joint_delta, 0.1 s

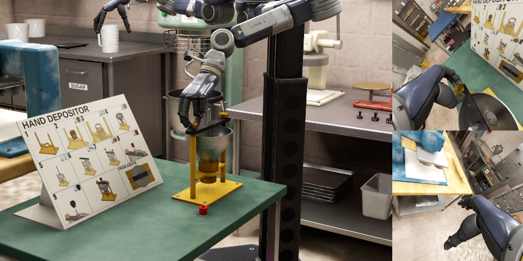R joints 61 96 -62 108 77 -89 45, 483 -238 1197, 0 0 -100, 100 0 0, 96, tips 15 -12 123, 21 106 124, 4 106 125, -13 107 122, -28 104 102. L joints 105 102 -109 113 59 -45 62, 363 494 1011, -1 0 -100, -81 -59 1, 20, tips 16 -29 124, 24 -64 124, 6 -65 124, -9 -40 58, -21 -40 53. Torso joints 643. Base. Camera 764 2041 1419, -25 -93 -26, -97 26 0

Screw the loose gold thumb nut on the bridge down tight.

R499501501499501499500500t500500500 L516501501493530538431485t500481494i499508497m500509496r500499498l500499499 B500500500
